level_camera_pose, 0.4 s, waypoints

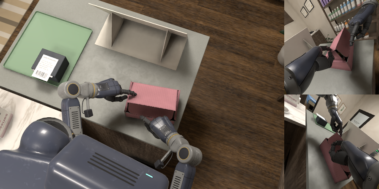R 48 1124 257, -20 94 27, -57 -33 75, 0, tips 33 78 94, 29 110 121, 5 40 64, -10 37 59, -22 38 55. L -89 1102 375, 31 95 -4, -88 28 -39, 0, tips 32 -78 94, 29 -113 120, 5 -40 64, -10 -38 59, -22 -38 55. Base. Camera 2096, 0 94 34, 100 0 0
R512781314480594527443467575000t500500500i500500500m500500500r500500500l500500500 L478775344531595496412528461000t500500500i500500500m500500500r500500500l500500500 B500500500

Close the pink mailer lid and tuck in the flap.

R509783321480594527444466575000 L478777343528596495411524462000i500518505r500501500l500501500
